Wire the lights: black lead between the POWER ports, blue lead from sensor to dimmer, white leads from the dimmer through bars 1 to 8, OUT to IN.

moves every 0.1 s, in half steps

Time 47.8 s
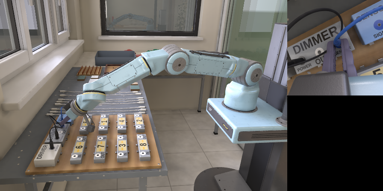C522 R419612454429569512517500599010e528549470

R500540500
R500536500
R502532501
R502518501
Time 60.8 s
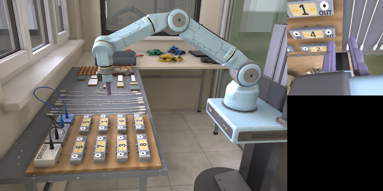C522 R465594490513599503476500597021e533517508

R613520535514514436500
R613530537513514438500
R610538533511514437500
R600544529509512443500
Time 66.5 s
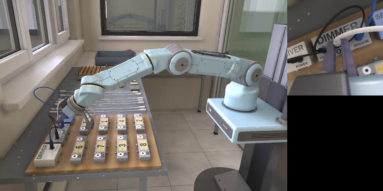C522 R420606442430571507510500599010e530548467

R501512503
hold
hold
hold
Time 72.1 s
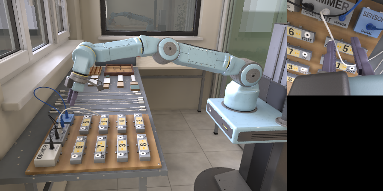C522 R431593458473594480439500579026e522545492

R553504555523444475500e495502511
R550502556527442477500e501500507
R545502554530444480500e500498500
R536502554531444483500e504498495
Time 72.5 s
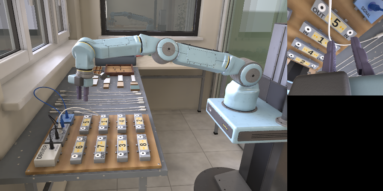C522 R440593468494599490415500552026e522545494

R527502555534444486500e503500493
R512500553534444491500e502502490
R500500552535444495500
R485504550536444498500
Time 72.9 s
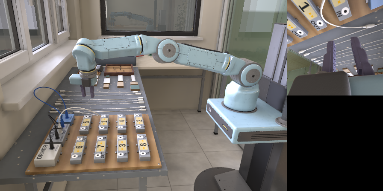C522 R444594481501598518400500507026e522545493

R472508545534444501500
R459514541535444504500
R449514539533444510500
R436518534531444513500
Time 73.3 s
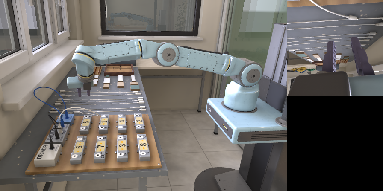C522 R435596491485590540406500465026e522548491

R436516534529448514500
R456514527522458514500
R477510523516466513500
R484506522513470514500
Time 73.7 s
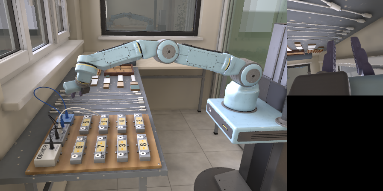C522 R426599497462580547423501436026e522544494

R486510522513468516500
R490510528516460520500e515440537
R493510532516458520500e517446537
R494518526513460521500e512464523
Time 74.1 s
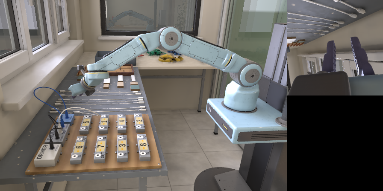C522 R423601503440568542443501418026e525532500

R493522521511464520500e508478506
R497532518506470516500e503494493
R497548512504478510500e495514485
R500558506502488505500e489530491
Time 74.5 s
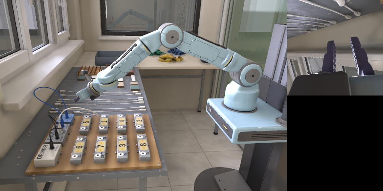C522 R423609507424558530463501407026e526531499

R498546504e489528500
R499530502e493520501
R498512499e496510498
R500504500
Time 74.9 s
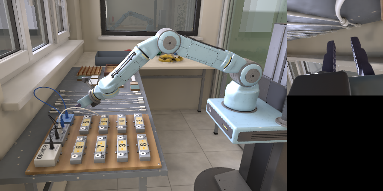C522 R422616508423557529465501406026e524535499

hold
hold
R498510499
R494522498
R491528496
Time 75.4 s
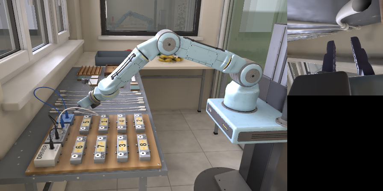C522 R422618507423557529465500406026e524538499

R491528496
R495526496
R497516497499500502474
R496508494
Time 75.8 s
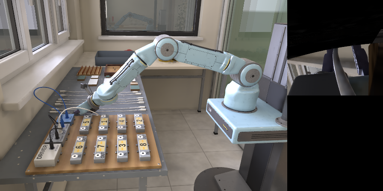C522 R420623507423557529465500406025e522542498

R495504491
R496504490
R497502492
hold
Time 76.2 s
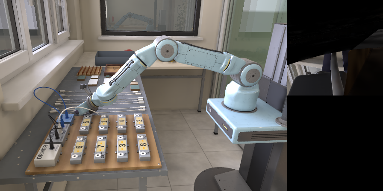C522 R420623505423556529465500407010e522543497

hold
R501504498
hold
hold
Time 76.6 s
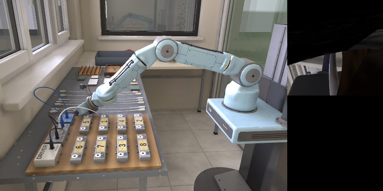C522 R420623505423556529465500407010e522544497

R501490498
R501472498499500497500
R503446499498502495500
R506430496497508492500
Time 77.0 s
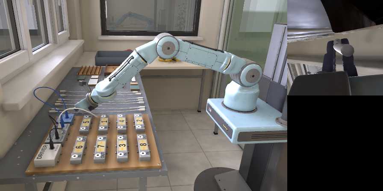C522 R420617505424558529464500407010e523539497

R513434490494514489500
R517446485492520484500
R520452484490524478500
R527446477486530472500
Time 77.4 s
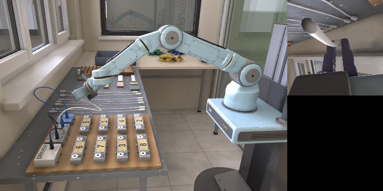C522 R423604502436568535451499413010e526531500

R535438469479536467500
R540436462472540464500e501502483
R540440461469544465500e497518466
R541454454466544468500e491532466
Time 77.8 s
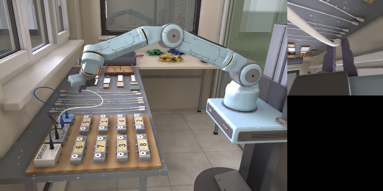C522 R431591494466588534428499431010e526531497

R542472452462544471500e484544480
R541488454462546473500
R541498454460546477500
R540504452457546479500
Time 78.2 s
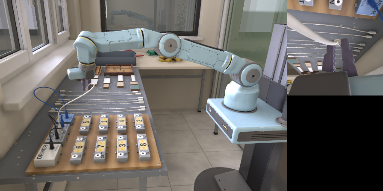C522 R440587484493599512409499458010e524539495

R537504455455546483500
R534508456455546489500
R533508453455548494500
R534508451455546498500
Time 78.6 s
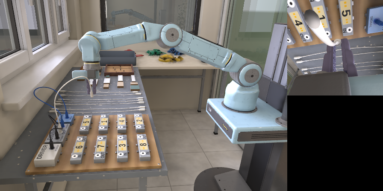C522 R448588473501598479400499492010e526529503

R532512450456544501500
R534520449457542504500
R535534448463538506500e525458534
R533546453471532507500e516474524
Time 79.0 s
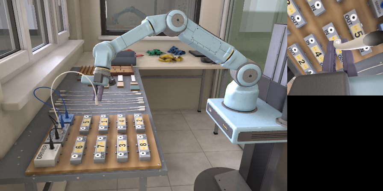C522 R456592461488586451403499522010e532518513

R526560465480522507500e500500522
R517568481488512503500e488522519
R506558492495506502500e486528512
R501536498e489520506
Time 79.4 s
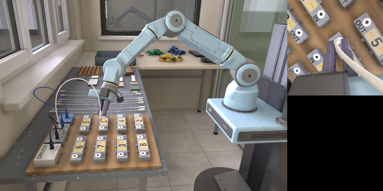C522 R459605456479580444406499533010e531520517

R502516501e493510501
Re498502499
hold
hold
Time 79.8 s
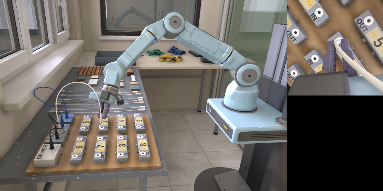C522 R460607456479580444406499534010e530521517

hold
hold
hold
hold
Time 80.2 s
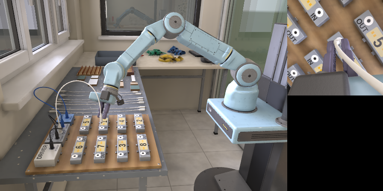C522 R460607456479580444406499534010e530521517

hold
R500510500
R500520500501498498500
R500526500
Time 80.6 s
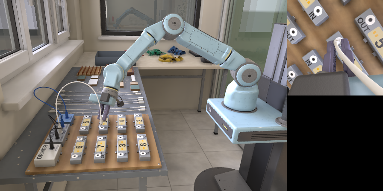C522 R459610456480580444406499533010e530523517

R502526501
R502524501
R500524500
R500528500
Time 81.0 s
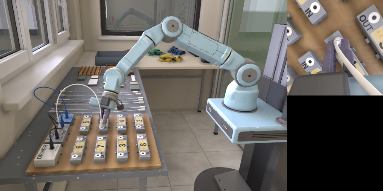C522 R460614456479580443405499533010e528526518

R500532500
R500530500
hold
R500516500
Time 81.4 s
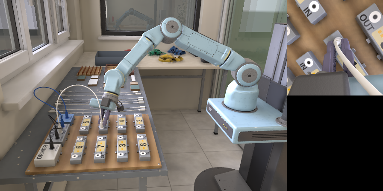C522 R460615456479579443405499533010e528527519

R500506500
R500504500
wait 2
R500500500500500500500
hold
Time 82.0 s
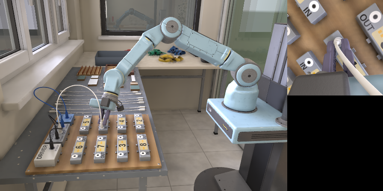C522 R460615456480580443405499533010e528527518

hold
hold
R500500500500500500511
R500502500
R500502500501500498500
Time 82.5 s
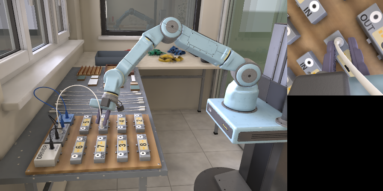C522 R460615456480580443405499532021e528527518

R500502500
hold
R503500499
R504492500
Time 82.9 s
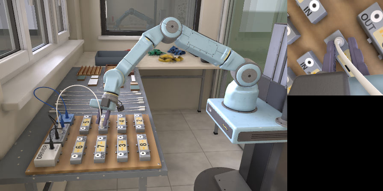C522 R460615456481580444405500533021e528526518

R505476504
R507456509
R507432514
R507416518503502497500
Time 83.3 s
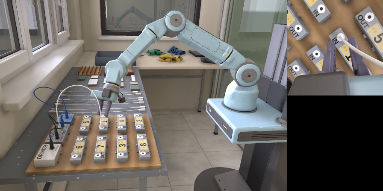C522 R461606458480580444406500533021e532520519

R512424527511508494500
R518444536524516490500
R525474549535524484500
R532492559542530478500
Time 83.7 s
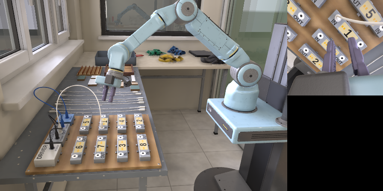C522 R466593468482591464411501546021e541506510

R536502565544534473500
R538502568545536471500
R538502568544536469500
R538502568542534463500
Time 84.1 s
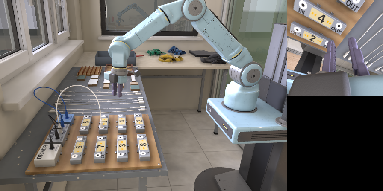C522 R475593483499600498427501569021e545502497

R540504565539534460500
R541506563535534458500
R543508564533534458500
R543516564529536456500
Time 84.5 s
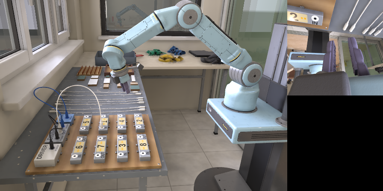C522 R484594497531593519448500586021e541508491

R543524562527536453500
R542530559523534451500
R543532557519534449500
R542534555515534450500
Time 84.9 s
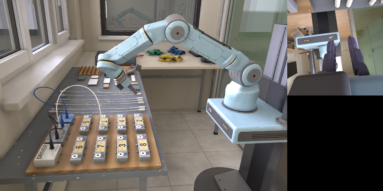C522 R493600510567572519473500596021e531522493

R536538548511530455500
R529546538507524462500
R519556523504516476500
R509558510503508488500
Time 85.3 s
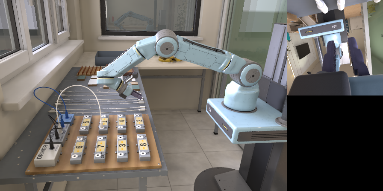C522 R498611517584553510488500599021e523538500

R503546503
R502530501
hold
R500504500
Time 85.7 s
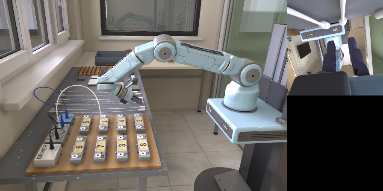C522 R498616517584553510489499599021e521543501

hold
hold
R501510503498502499500
R503520503
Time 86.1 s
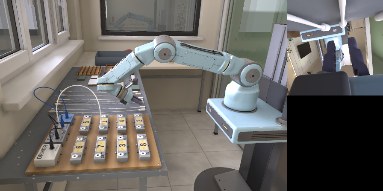C522 R499618517585552509489500599021e521544501

R504528506499502502500
R506528507499502502500
R505524509
R504518506500500500478
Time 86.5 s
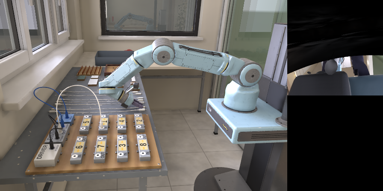C522 R499623519584553508490501600021e520547502

R500508504
R500502506
R499500508
R500500506
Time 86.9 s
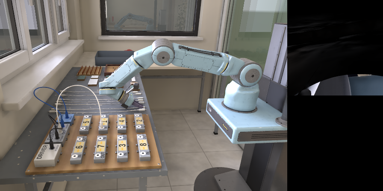C522 R499624520584553508490500600010e520548503

hold
hold
hold
R504488500
R511472500
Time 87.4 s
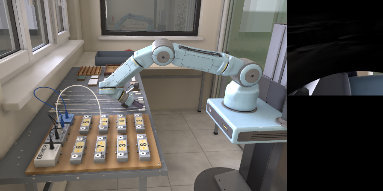C522 R500624520584553508490500600010e520547503

R523450501500500506500e520436484
R538432503499498513500e536402476
R549420503499498523500e556374471
R552418500497500533500e572362474
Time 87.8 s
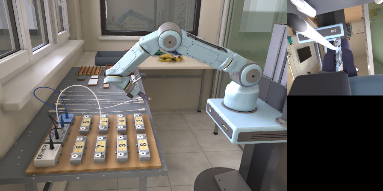C522 R507609521579561508489500599010e528527499

R540420488497500544500
R517426475496500550500
R493434460496500557500
R475444451493500562500
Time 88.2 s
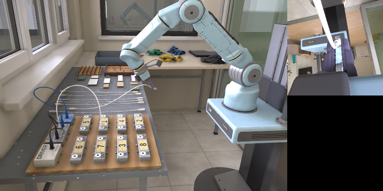C522 R512593516551586505490500599010e548500495

R466460447492500564500
R463476448493500562500
R465490450494498560500
R468500452495498559500
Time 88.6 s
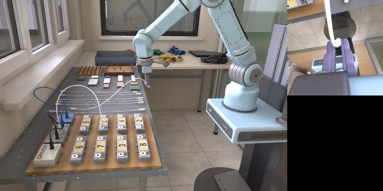C522 R505588505511599501489500599010e565486493

R469508454495500554500
R469512454494500550500
R471518455495500548500
R473530456497500542500
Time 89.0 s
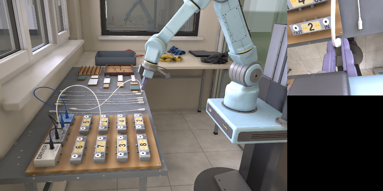C522 R498590494467594496489500599010e571483494

R475542457497500538500
R479554463496500529500
R487566475499500519500
R492566484498498510500
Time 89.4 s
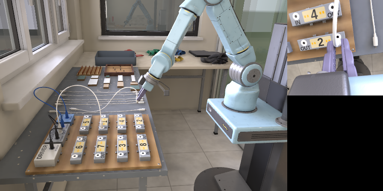C522 R494601486448585495490500599010e561488499

R496550494
R500526500
R501512498
hold
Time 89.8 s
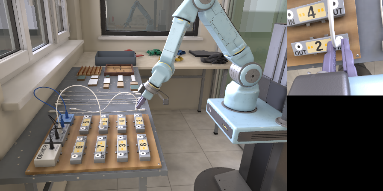C522 R494608485446584494489500599010e555492502

hold
hold
R502506501
R502516501502500501500
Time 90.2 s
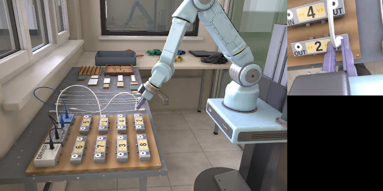C522 R494609485446584494489500599010e554493502

R502522501
R502524501
R499524502
R500524500
